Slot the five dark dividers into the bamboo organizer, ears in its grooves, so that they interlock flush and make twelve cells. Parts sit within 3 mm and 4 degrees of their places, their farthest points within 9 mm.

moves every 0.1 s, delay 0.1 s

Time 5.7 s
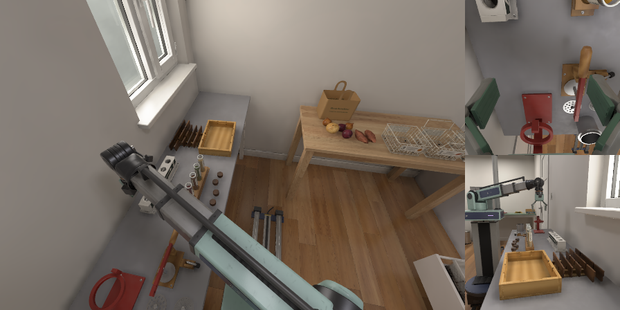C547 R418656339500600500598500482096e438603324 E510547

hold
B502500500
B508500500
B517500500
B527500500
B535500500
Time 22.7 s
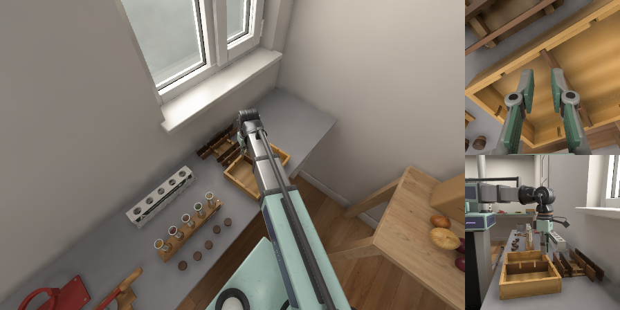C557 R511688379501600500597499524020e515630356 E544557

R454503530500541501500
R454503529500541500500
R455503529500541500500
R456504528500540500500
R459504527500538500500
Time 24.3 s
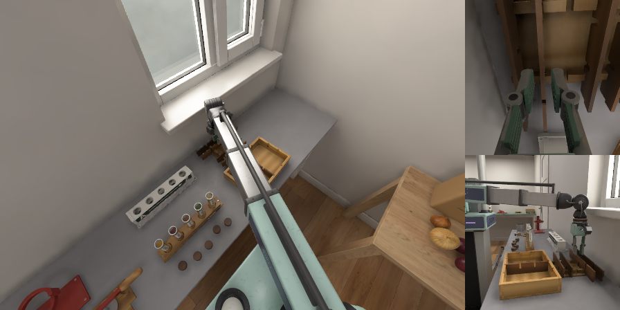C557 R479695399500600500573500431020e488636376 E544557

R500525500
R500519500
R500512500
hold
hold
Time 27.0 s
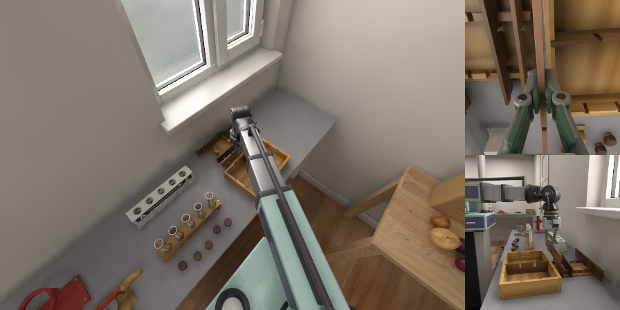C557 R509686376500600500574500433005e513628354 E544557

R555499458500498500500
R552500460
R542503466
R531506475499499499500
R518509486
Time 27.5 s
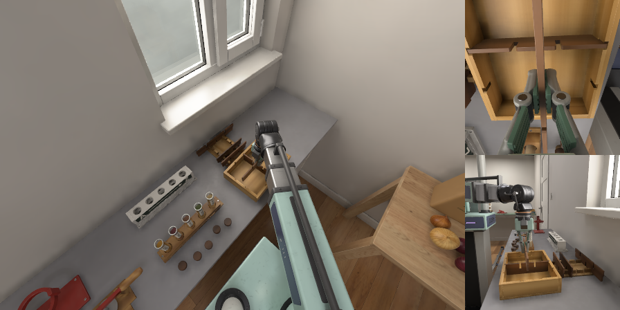C557 R531686359499600500576501435005e533628336 E544557

R508510494
R502510499
R500509500
hold
hold
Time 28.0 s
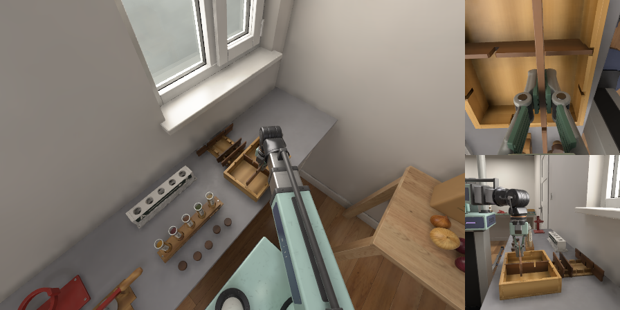C557 R534691357500600499576500435005e537632332 E544557

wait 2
R500501500
R500504501
R500506501
R500507501
R500506500
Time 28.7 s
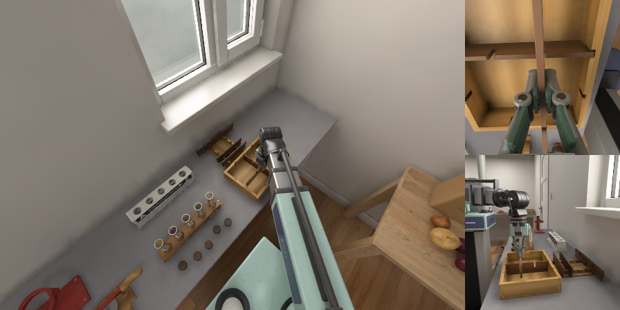C557 R534692357500600500576500435005e537633333 E544557

R500506500
R500506500
R500507500
R500507500
R500508500
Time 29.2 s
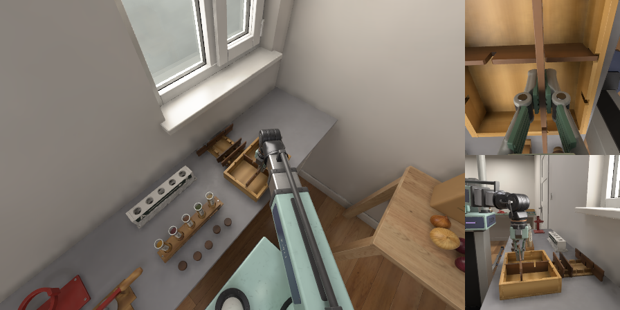C557 R534695357500600500576500436005e537635333 E544557

R500508500
R500508500
R500508500
R500508500500500500500
R500508501
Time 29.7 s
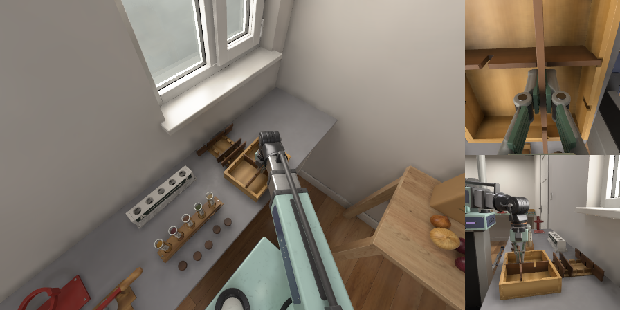C557 R534697357500600500576500436005e536637333 E544557

R500508500
R500508500
R500508500
R500508500
R500508500
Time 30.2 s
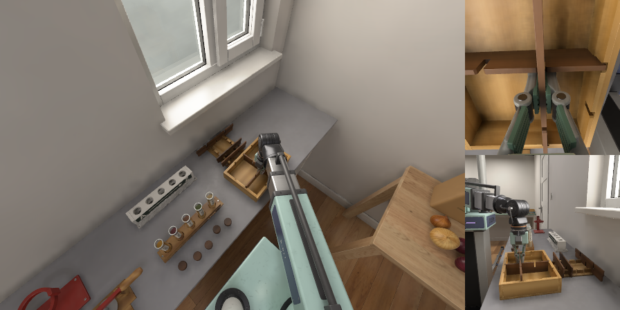C557 R534700357500600500576500435005e537640333 E544557

R500508500
R500508500
R500508500
R500509500
R500509500
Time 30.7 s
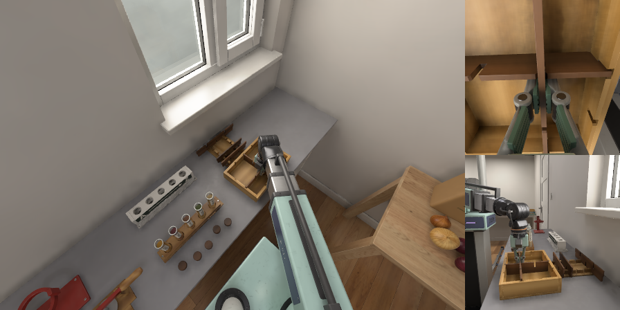C557 R534703357500600500576500436005e537642333 E544557

R500508500
R500507500
hold
hold
R500500501
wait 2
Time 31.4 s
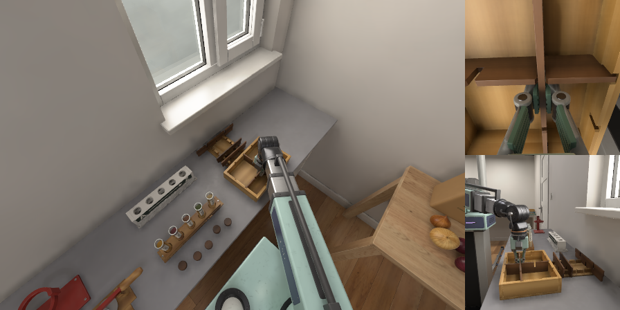C557 R534705357500600500576500435005e537643333 E544557

R500500500
R500500500500500500514
hold
hold
hold
hold
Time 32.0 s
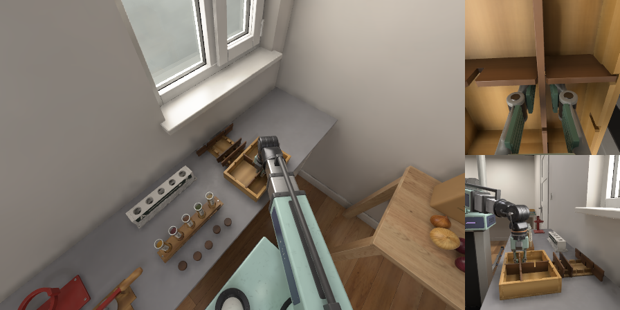C557 R534705357500600500576500435020e537643333 E544557

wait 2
R500494500
R500485500
R500471500
R499459500
R495458504
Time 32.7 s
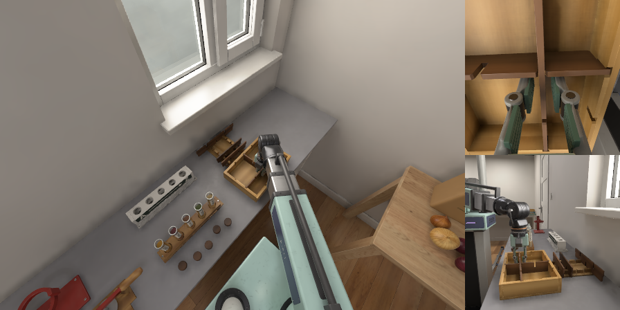C557 R534699357500600500576500435020e537637333 E544557

R488465509500500501500
R475479520501501502500
R463492529502501502500
R453500537502502502500
R448504540503502503500
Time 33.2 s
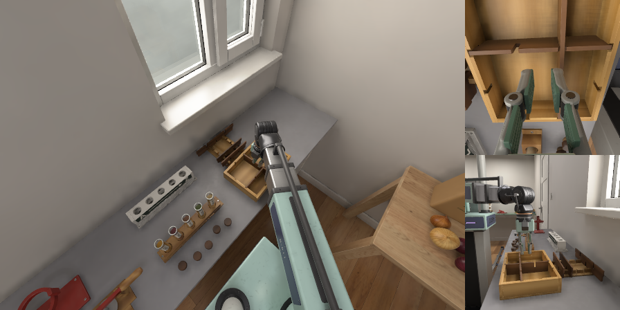C557 R527687363498600501576502435020e531629337 E544557

R447505542503502503500
R446505542503501503500
R446505542503501503500
R446504543503501504500
R446504542503502504500
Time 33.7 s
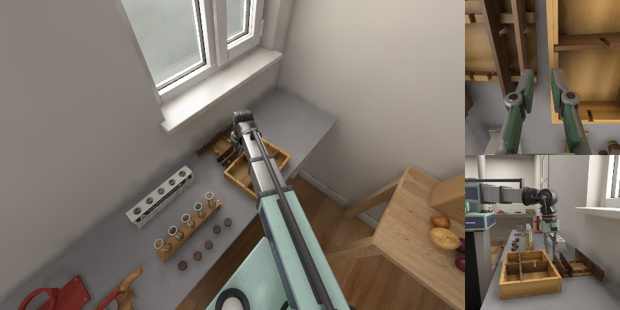C557 R502689382495600505574508433020e510631357 E544557

R447504542503502503500
R448503540
R452502538502501502500
R462504530
R474507521
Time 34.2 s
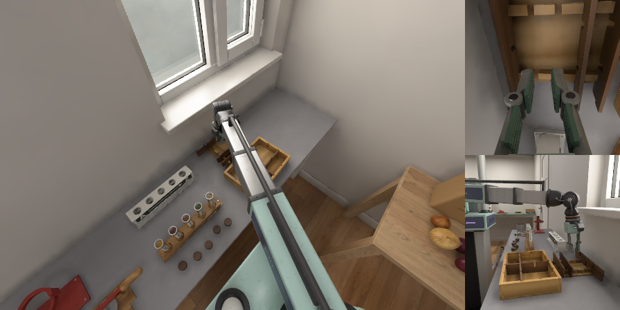C557 R482691398492599509572512432020e495633370 E544557

R486507511
R494504505
hold
hold
R499509500
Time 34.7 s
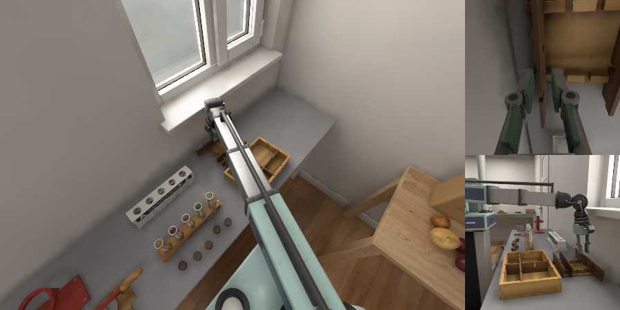C557 R475693404491599509572513432020e489635375 E544557

R498517501
R498526502
R498528503
R498525502
R498519502
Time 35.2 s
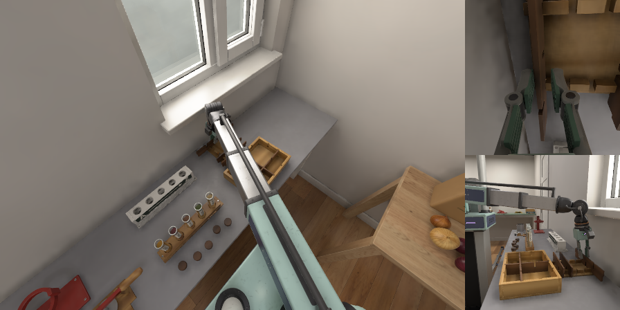C557 R474701405490599509572513432020e488643376 E544557

R498512501
hold
hold
R500500500500500500480
hold
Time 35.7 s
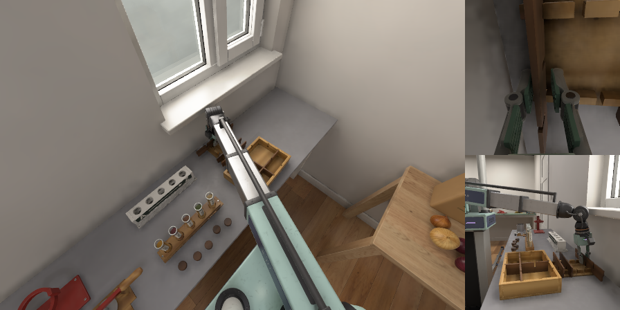C557 R473705405490599509572513432020e487645376 E544557

hold
hold
hold
hold
R501491499
R502482498
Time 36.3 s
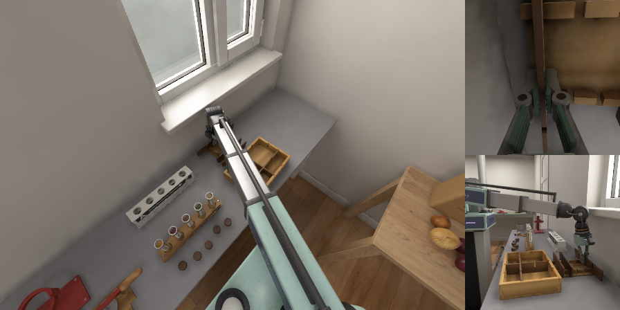C557 R473705405490599509572513432005e488645376 E544557

R503468497
R505461496
R509459493
R514463489499499499500
R525475480498499498500
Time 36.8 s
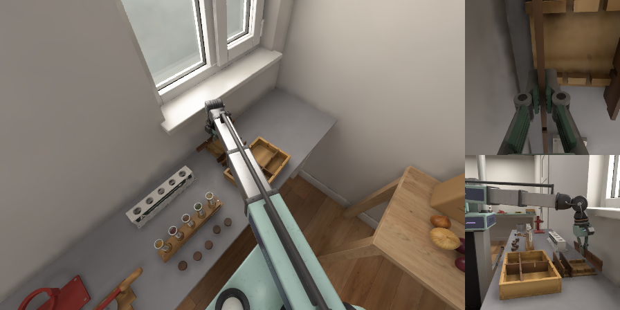C557 R475693404490599509572513432005e489635375 E544557

R535487473498499498500
R545495465498499497500
R549498462498498497500
R552499460497498497500
R552500460497498497500
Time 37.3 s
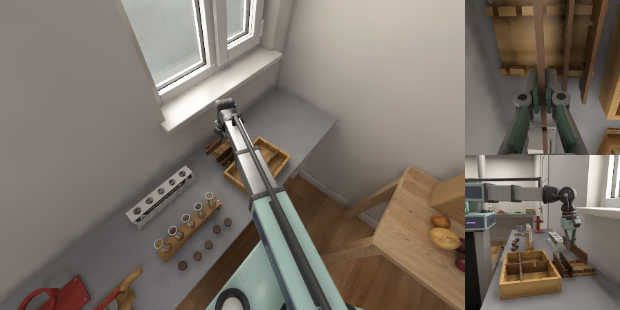C557 R490686392493600507574509433005e501628364 E544557

R552500460497499496500
R551499460497498496500
R549499462497498496500
R545500466497498497500
R535504474
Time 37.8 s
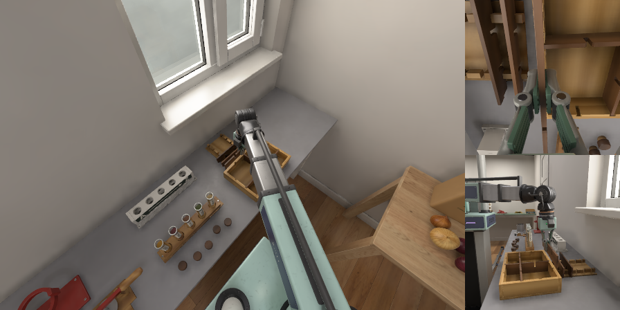C557 R514686373498600502576503435005e522628346 E544557

R524508482
R512510491499500499500
R505510496
R501509499
R500507500
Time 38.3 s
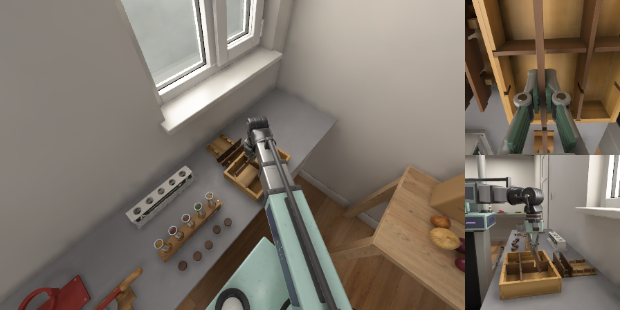C557 R523689367500600500576500436005e527631342 E544557

R500504500
hold
hold
hold
R499501500
R499504501
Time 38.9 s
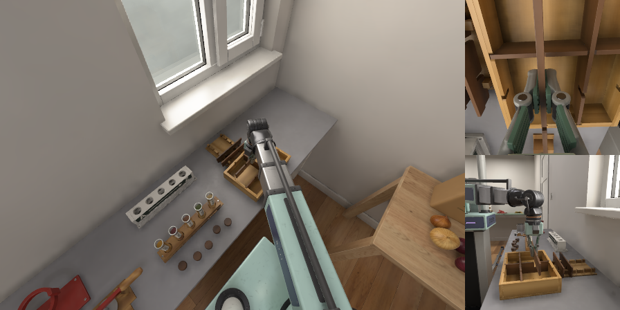C557 R523691367500600500576500435005e527632342 E544557

R499506501
R499507501
R500506500
R500506500
R500506500
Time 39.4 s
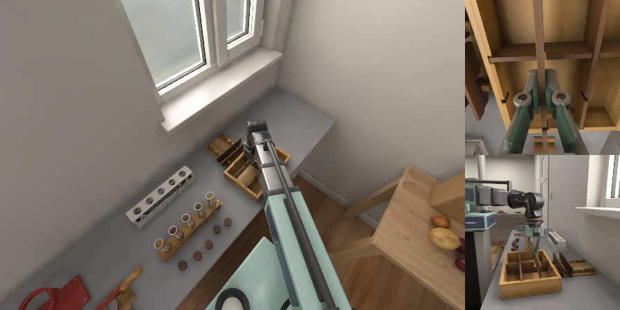C557 R522693367500600500576500435005e526634343 E544557

R500507500
R500507500
R500508500500500500500
R500508500
R500508500
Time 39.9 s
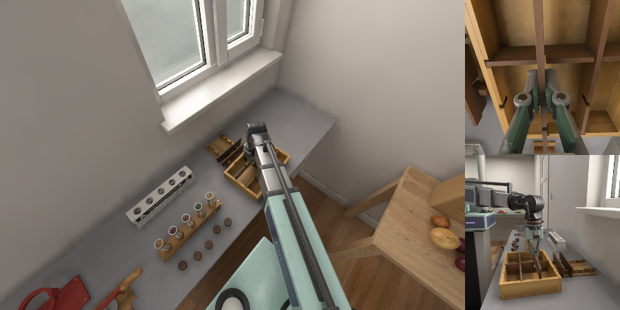C557 R522696367500600500576500435005e526636343 E544557

R500508500
R500508500
R500509500
R500509500
R500509500
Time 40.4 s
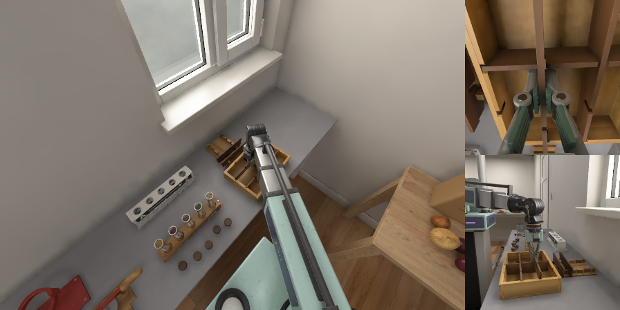C557 R522699367500600501576500435005e526639343 E544557

R500508500
R500508500
R499508501
R499508501
R499508501
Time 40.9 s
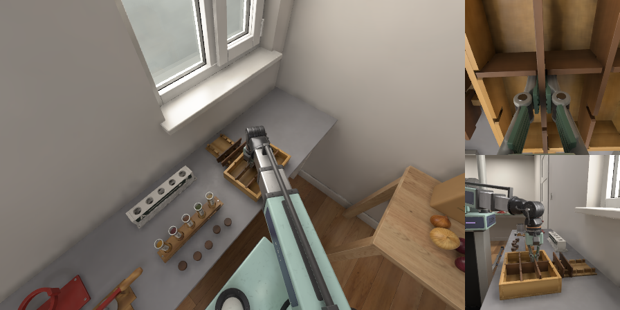C557 R522702367500600500576500436005e526641343 E544557

R500509500
R500509500
R500509500
R499508501
R499507501
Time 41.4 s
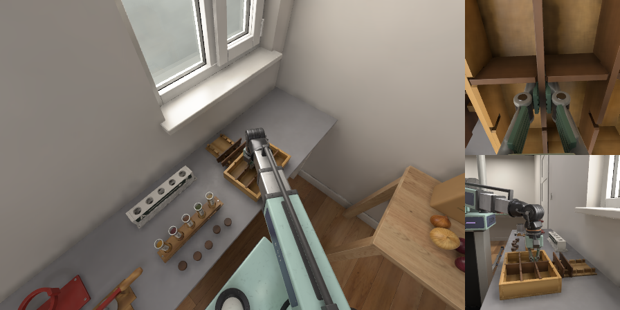C557 R522705367500600500576500435005e526644343 E544557

hold
hold
R500500501
hold
hold
hold
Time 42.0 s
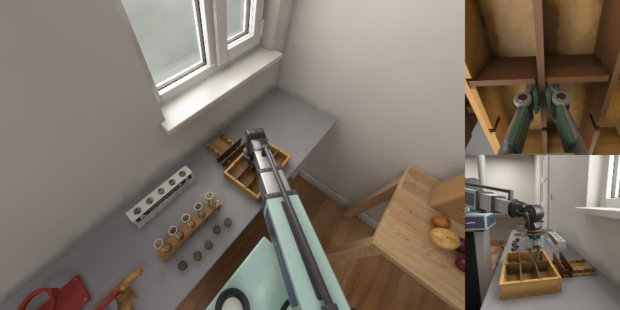C557 R522705367500600500576500435005e526644343 E544557

R500500500
hold
hold
hold
R500500500500500500514
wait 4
R500495500
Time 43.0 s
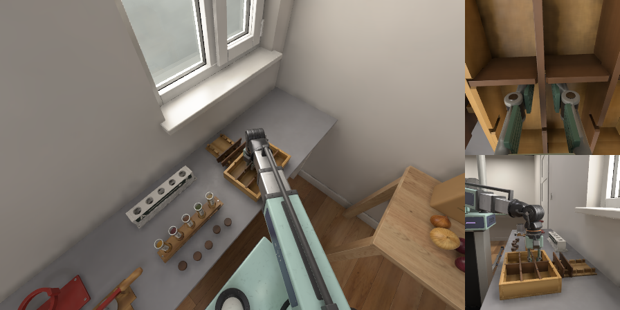C557 R522705367500600500576500435020e526644343 E544557

R500487500
R499474500
R499461500
R496458503
R491464508
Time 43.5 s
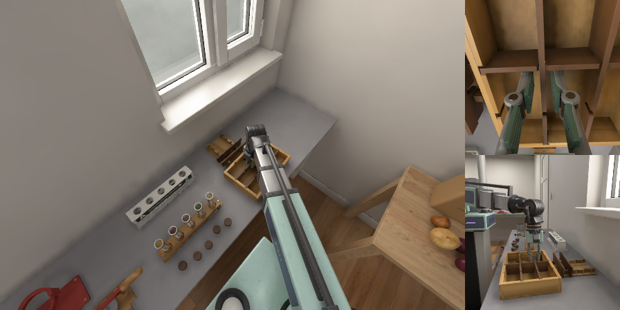C557 R522697367500600501576500435020e526637342 E544557

R480479518500502500500
R467493529500503500500
R459503535499503500500
R456508537499503500500
R463511531
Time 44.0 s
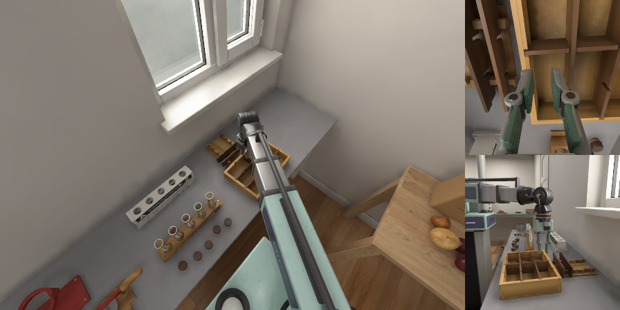C557 R511689377501600500574500433020e514631355 E544557

R474512523500502501500
R485510513
hold
R498502501
hold
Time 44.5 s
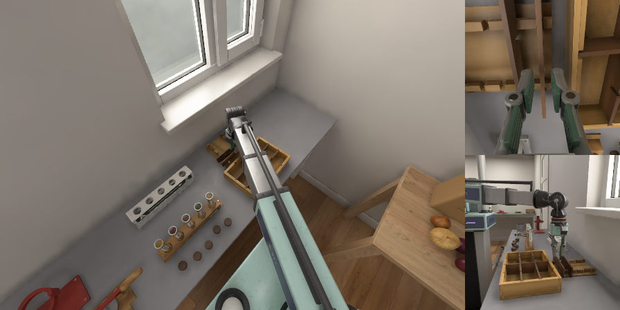C557 R502693385500600500573500432020e508634361 E544557

hold
R500502500
R500509500
R500517500
R500525500
R500528500
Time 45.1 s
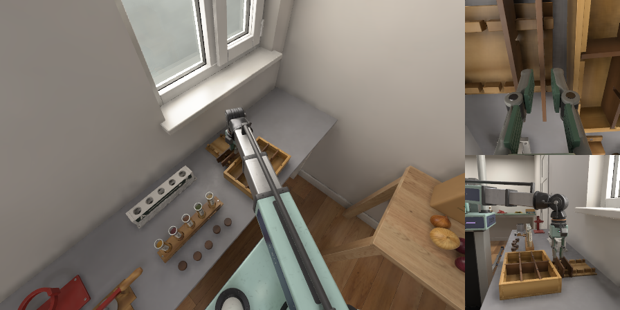C557 R502696385500600500573500432020e508638361 E544557

R500525500
R500520500
R500511500
R500505500
hold
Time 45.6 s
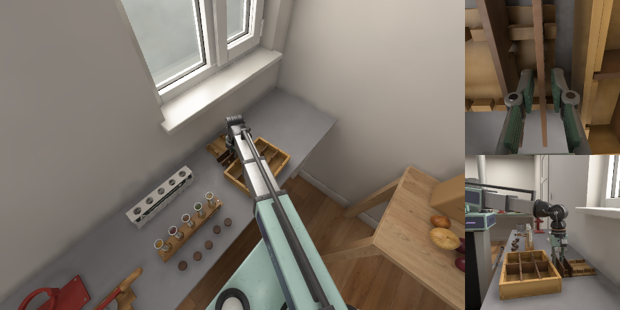C557 R502705385500600500573500432020e508644361 E544557

R500500500500500500480
hold
hold
hold
hold
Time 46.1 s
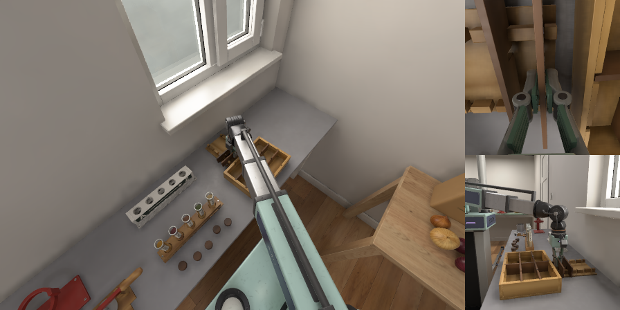C557 R502705385500600500573500432005e508644361 E544557

hold
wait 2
R500491500
R500481500
R500467500
R501458500
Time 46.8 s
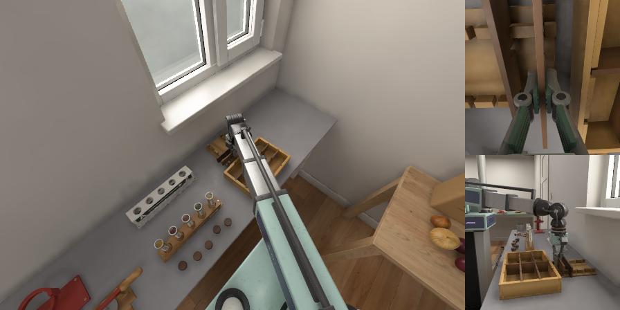C557 R502700385500600500573500432005e508640361 E544557

R505459499500495500500
R510465498500489500500
R519478497500479500500
R526488496500470500500
R532495496500464500500
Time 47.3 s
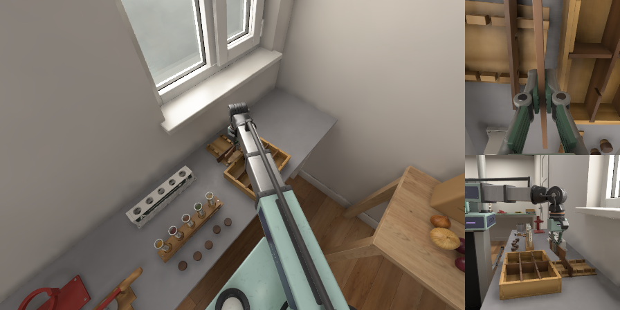C557 R506687384500600500583500444005e511629360 E544557

R534498495500461500500
R536499495500460499500
R536500495500459499500
R536500495500459499500
R535499495500459500500
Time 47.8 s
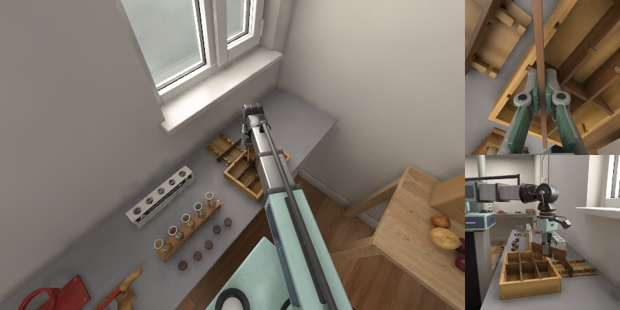C557 R522686382500600500600500505005e526628357 E544557

R535499495500459500500
R535499495500459500500
R534500495500460500500
R533500495500462499500
R527503495500469499500
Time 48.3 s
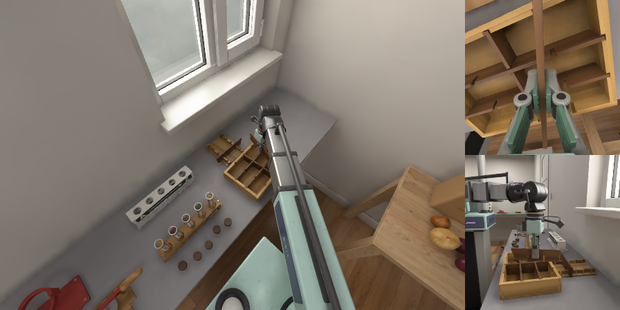C557 R537686380500600500579500561005e539628355 E544557

R521507497500477499500
R512509498500486500500
R506510500
R501509500
R499509500
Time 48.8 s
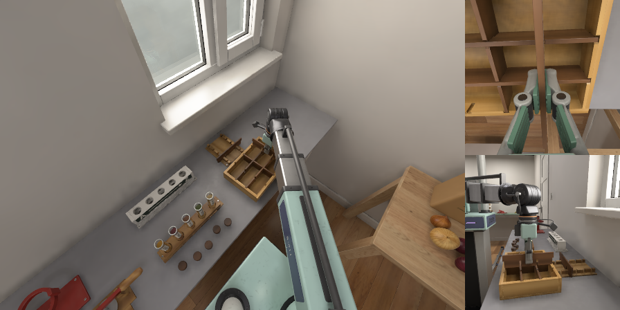C557 R543689379500600500564500576005e543630354 E544557

hold
hold
R500500500
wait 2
R500501500
R500503500
R500505500
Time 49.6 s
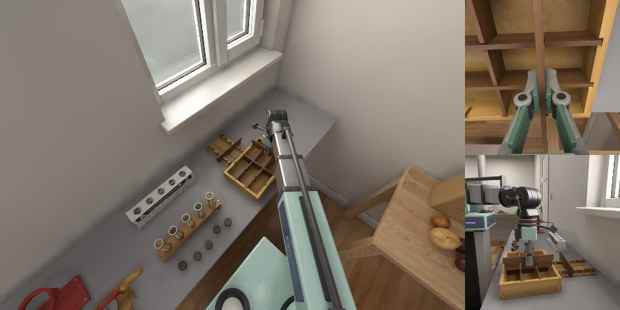C557 R543691379500600500564500576005e543632354 E544557

R500507500
R500507500
R500507500
R500507500
R500507500
